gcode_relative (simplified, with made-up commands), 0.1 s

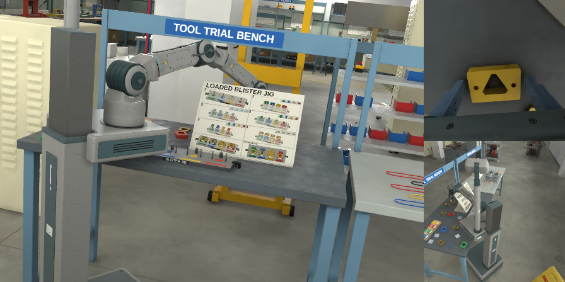R 749 22 861, 0 1 -100, -98 22 0, 86. Base. Camera -894 -1469 1423, 66 70 -26, 74 -66 11

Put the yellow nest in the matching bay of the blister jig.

G91 G1 X0.0 Y0.0 Z0.0 A0.0 B0.0 C0.0 S64.0
